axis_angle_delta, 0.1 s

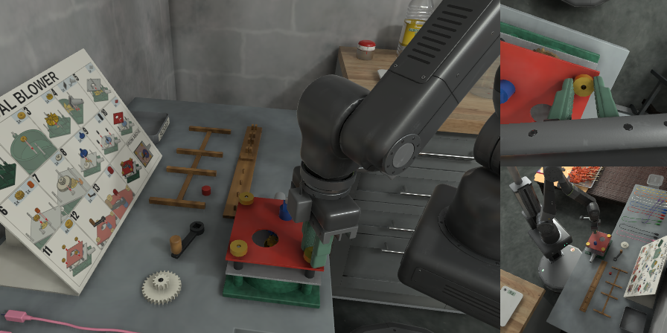R 278 277 105, 0 0 -100, -78 63 0, 24. Base. Camera 145 662 514, 46 -70 -55, -82 -57 3

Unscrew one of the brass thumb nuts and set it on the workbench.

position: 0.0 0.1 -0.1; rotation: -0.14 0.01 -0.99 0.3; gripper: 3.5
base: 0.0 0.0 0.0
